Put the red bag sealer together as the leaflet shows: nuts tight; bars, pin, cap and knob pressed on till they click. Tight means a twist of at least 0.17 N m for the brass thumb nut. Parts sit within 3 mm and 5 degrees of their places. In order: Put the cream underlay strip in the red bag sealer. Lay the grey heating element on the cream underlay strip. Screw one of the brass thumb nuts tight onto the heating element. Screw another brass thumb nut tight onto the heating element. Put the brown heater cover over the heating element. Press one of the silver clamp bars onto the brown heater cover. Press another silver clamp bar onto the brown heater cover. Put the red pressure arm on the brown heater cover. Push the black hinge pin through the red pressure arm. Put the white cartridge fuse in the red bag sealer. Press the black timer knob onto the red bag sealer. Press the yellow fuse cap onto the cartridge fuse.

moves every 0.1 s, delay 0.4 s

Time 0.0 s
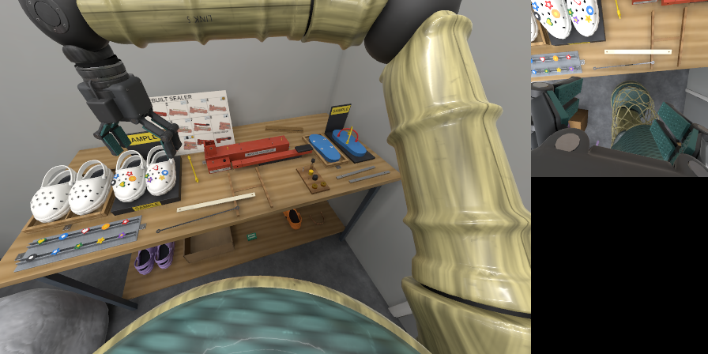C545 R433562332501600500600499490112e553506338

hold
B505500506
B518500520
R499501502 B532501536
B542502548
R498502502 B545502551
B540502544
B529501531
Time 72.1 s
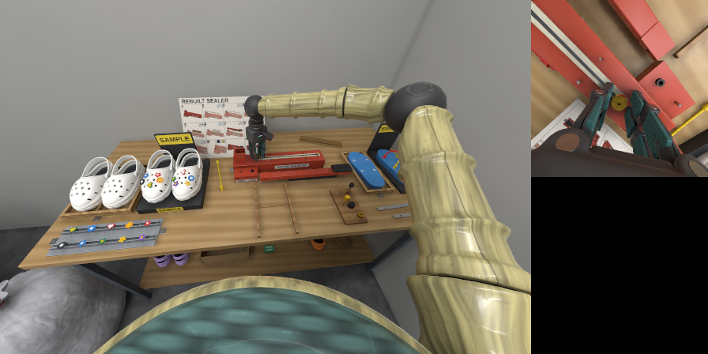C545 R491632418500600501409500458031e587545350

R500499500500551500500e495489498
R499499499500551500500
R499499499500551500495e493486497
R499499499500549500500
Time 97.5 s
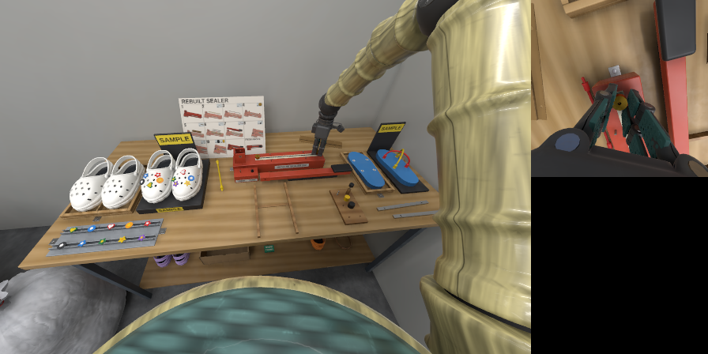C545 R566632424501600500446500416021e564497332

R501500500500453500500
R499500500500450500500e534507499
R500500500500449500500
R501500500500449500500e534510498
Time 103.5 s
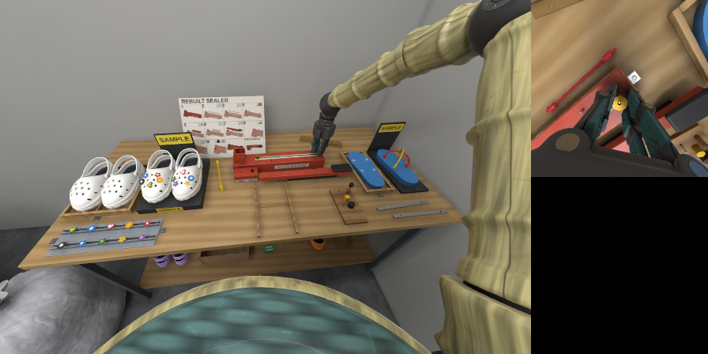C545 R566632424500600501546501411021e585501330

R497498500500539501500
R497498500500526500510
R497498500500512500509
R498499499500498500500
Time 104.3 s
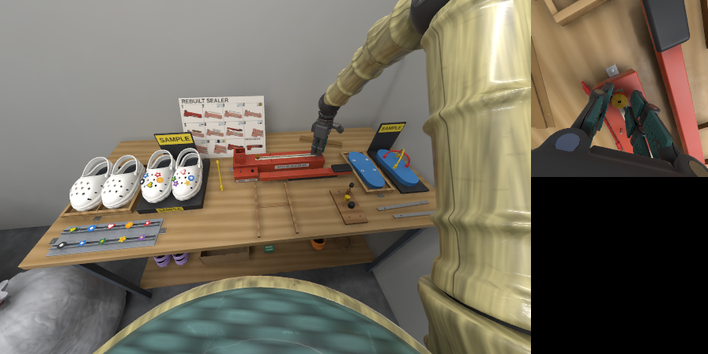C545 R566632425501600501441501419030e565497331

R499500499500449500500e536509498
R500500500500449500500
R501500500500449500500
R500500500501449500500e533513498
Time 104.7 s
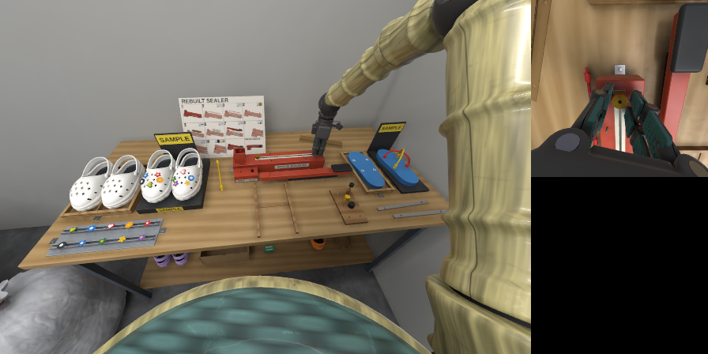C545 R566632424500600501497501400030e578499331

R499499500501450500500
R500499500500450500500e530515499
R500500500500449499500
R500501500500449499500e526517499
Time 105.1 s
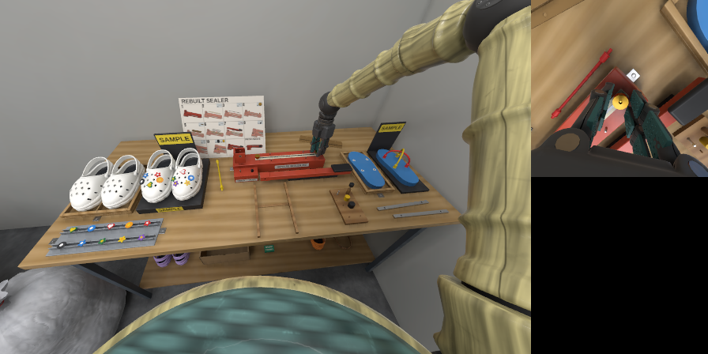C545 R566632424500600501569501427030e593504329

R500500499500450500500
R500500499500450500500
R500500500500449500500e521518499
R499500500500449500500
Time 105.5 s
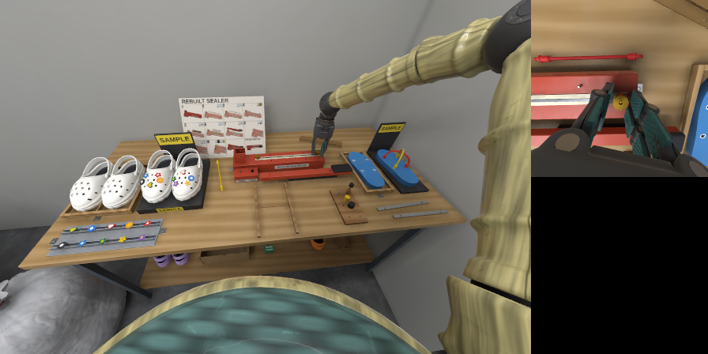C545 R565632424500600501600500497030e605511329

R500500500500450500500e518517499
R500500499500450500500
R500500500500449500500e515517499
R499500500501449500500
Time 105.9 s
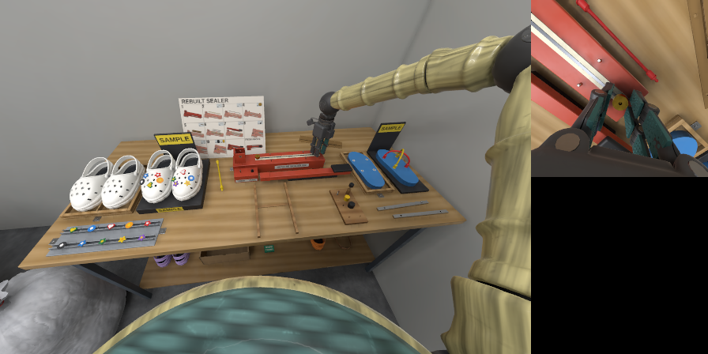C545 R565632424500600500580500560030e612517329

R500500500501449500500e513515499
R499499499500449499500
R500500500500449499500e510515500
R499500500500449500500
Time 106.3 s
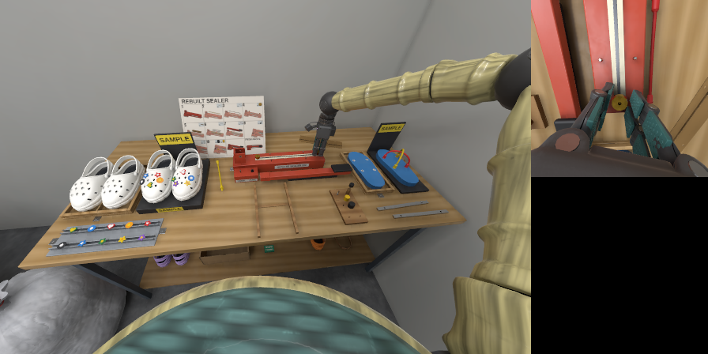C545 R566632424499600500506500600030e620525328

R500501500500450500500e510514499
R500499500500450500500
R499500499500449500500e508513500
R499500500500451500500
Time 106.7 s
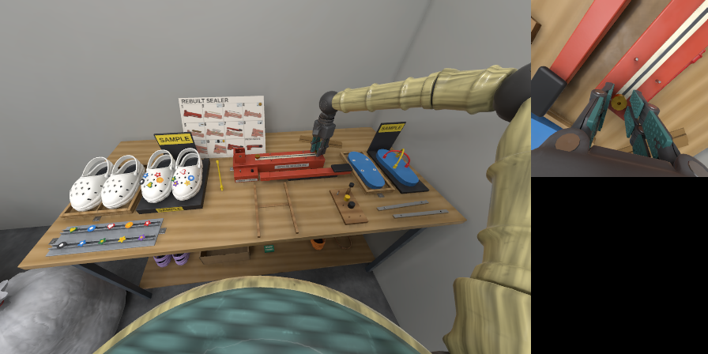C545 R566632424500600500434500575030e625532328

R500500500500461500500
R500499500501473500500e504505499
R499499499501486500500
R500500499500496500500
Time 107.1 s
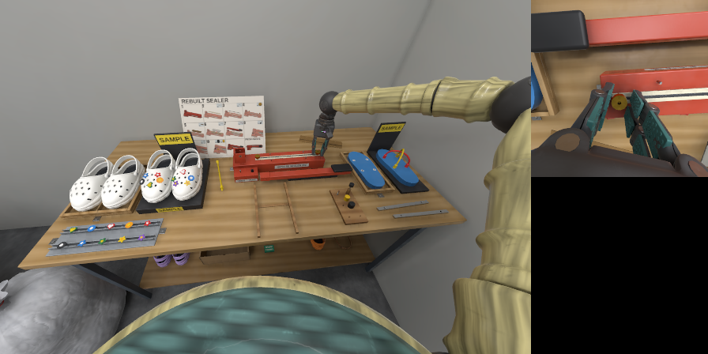C545 R565632424500600500400500507030e628537328

hold
hold
R499500500500522500487e497497501
R499500500500543500500
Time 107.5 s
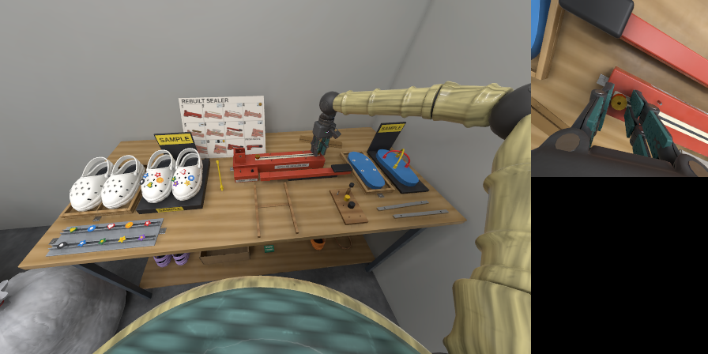C545 R565632424500600501404500473030e629538328

R499499500500550500500e493489501
R499499500500551500500
R499499500499551500500e492488501
R499499500499551500494
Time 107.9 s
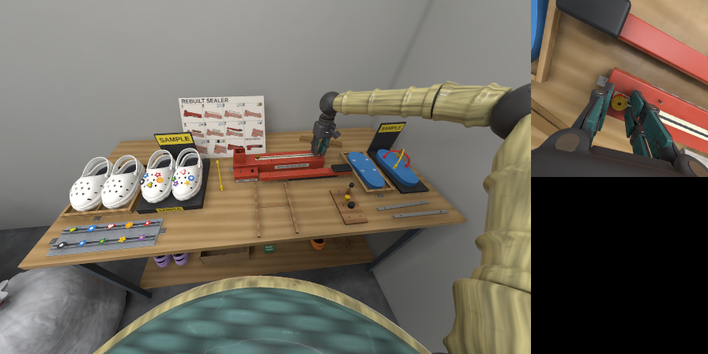C545 R565632424500600500400500496023e627536328

R499499500500551500500e492488500
R499499500500551500500
R499499500500551500500
R499499499500551500500e489485500
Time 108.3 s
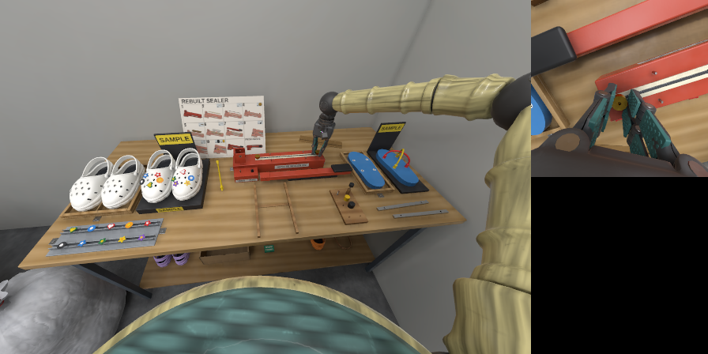C545 R566632424500600500426500567022e624532328

R499499499500551500500
R499499499499550500500
R498499500499550500500e485485501
R498499500499551500500
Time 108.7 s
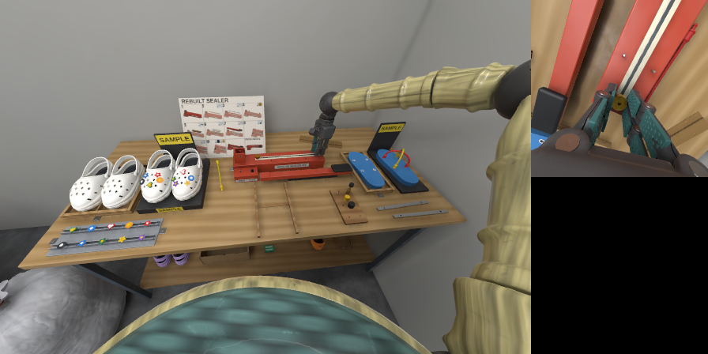C545 R566632424499600500484500599022e621527328

R498499499500551501500e484484500
R498499499500551501500
R498499499499551500500e480484501
R498498499499551500500
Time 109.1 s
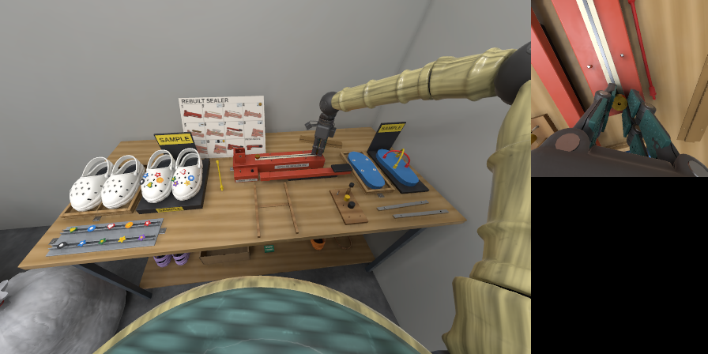C545 R566632424499600500566500576022e613518329

R498498499500551501500
R497498499500551500500e475484501
R497498499499551500500
R497498499499550501500
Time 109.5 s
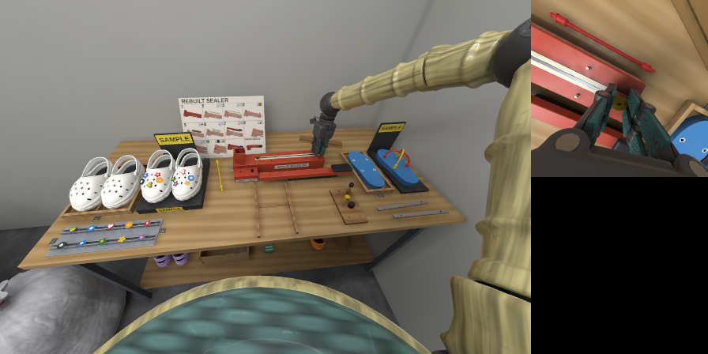C545 R566632424499600501600501507022e604511329

R497498499500550501500
R497498500500551500500e468487502
R497498500499551500500
R497499500499551501500
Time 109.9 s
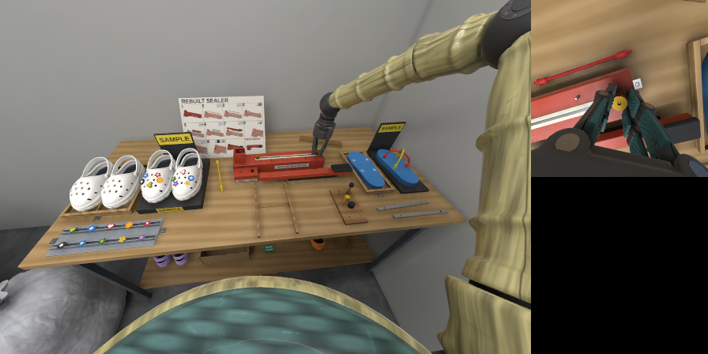C545 R566632424500600501582501443022e596506329

R496499500500551500500
R496499500500548500500e467494501
R496498500500538500500
R497498500500526500510
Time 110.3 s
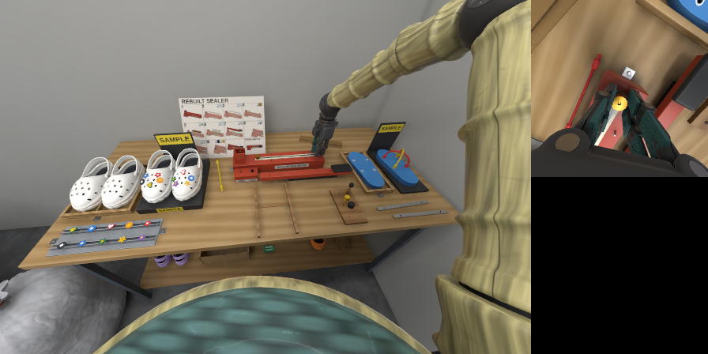C545 R566633424500600501509501400022e579499331

R497498500500512500508
R497499500500498500500
R499500500500478500500
R501501500500461500500e530504499
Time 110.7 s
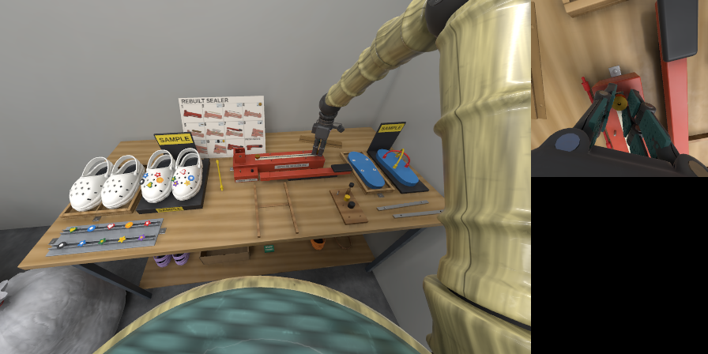C545 R566632424501600501447501415022e567497331

R501500499500453500500
R500500499500450500500
R499499500500449500500e535510498
R499499500500450500500
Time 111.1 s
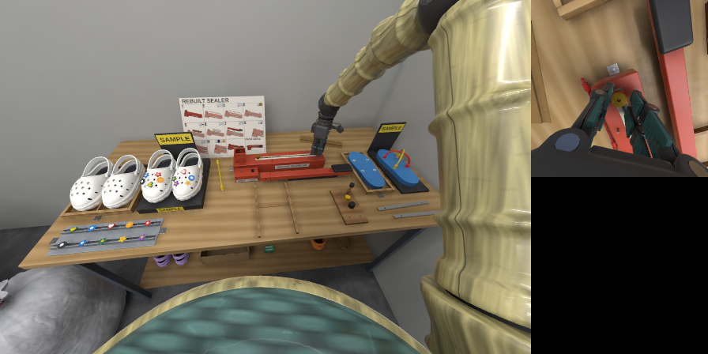C545 R566632424501600501461501408030e573498331

R501500500500450500500
R500500500500449500500e534515499
R499500500500449500500
R500500500501450500500
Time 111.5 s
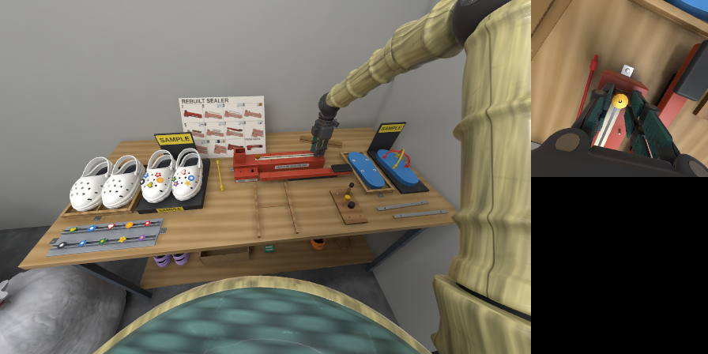C545 R566632424500600501536501407030e587501330

R500500500500450500500e527517499
R500499500500449500500
R501501500500449500500
R500500499500450500500e522518499
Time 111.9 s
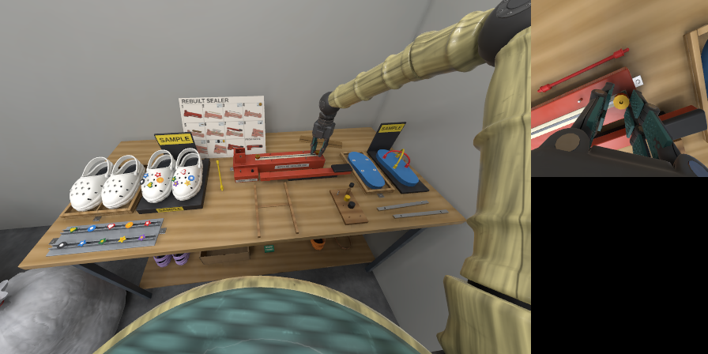C545 R565632424500600501587501450030e597506329

R499500499500450500500
R499500500501449500500
R500500500501449500500e517517500
R500500500500449500500
